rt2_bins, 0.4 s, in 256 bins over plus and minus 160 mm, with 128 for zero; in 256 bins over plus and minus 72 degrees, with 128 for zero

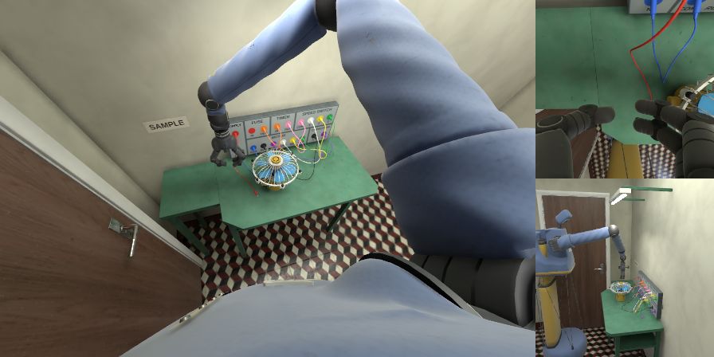R 749 37 187, -5 0 -100, -2 -100 0, 27, tips 0 -25 158, 15 24 160, -15 24 160. Base. Head -12 53. Camera 131 -20 852, 59 -13 -80, -22 -98 0

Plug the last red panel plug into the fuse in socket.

0 135 122 71 127 128 189 210 128 128 128 128 128 128 128 128 128 128 128 128 128 128
